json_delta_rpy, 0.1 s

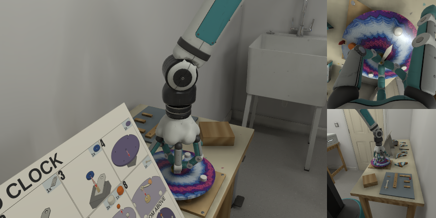R 484 331 52, 0 0 -100, -91 41 0, 11, tips 0 -14 133, 109 -36 133, 8 11 133, -8 11 133, -103 -34 137. Base. Camera 192 906 524, 45 -78 -43, -86 -50 1

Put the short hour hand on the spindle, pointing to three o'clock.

{"arm": {"position": {"x": 0.6, "y": -0.5, "z": -0.5}, "grip": 0.06}}
